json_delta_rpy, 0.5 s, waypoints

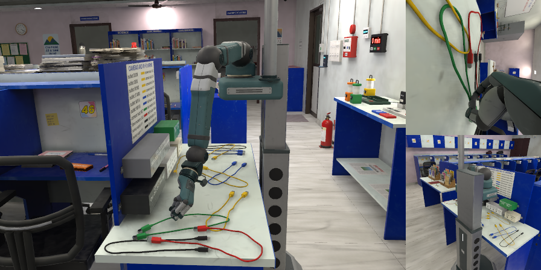R 288 605 25, 62 26 -74, -38 92 0, 0, tips 18 39 107, 19 52 109, 7 43 68. Base. Camera 72 1571 546, 10 -96 -24, -99 -10 -3

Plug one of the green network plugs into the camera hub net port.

{"arm": {"position": {"x": -14.3, "y": -37.7, "z": -18.1}, "rotation": {"roll": -0.1, "pitch": 0.0, "yaw": 0.3}, "thumb": {"thumb_x": 0.4, "thumb_y": 4.1, "thumb_z": -2.3}, "index": {"index_x": 1.2, "index_y": -3.7, "index_z": -2.2}, "middle": {"middle_x": 0.0, "middle_y": 1.0, "middle_z": -2.0}}}
